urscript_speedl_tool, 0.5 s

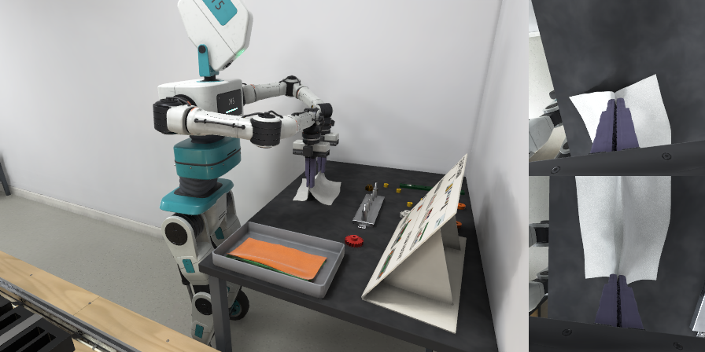R 165 466 1147, 0 100 0, 89 0 -46, 2. L 240 476 1337, 1 100 0, 90 -1 -44, 2. Base. Camera 538, -1 35 94, 100 3 0

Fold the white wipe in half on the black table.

speedl(in_tool([0.000, -0.123, -0.121, 0.00, 0.00, 0.00]), a=5) # right
rq_move(253) # right
speedl(in_tool([0.010, -0.080, -0.136, 0.01, -0.01, 0.03]), a=5) # left
rq_move(255) # left
set_base([0.000, 0.000, 0.000])
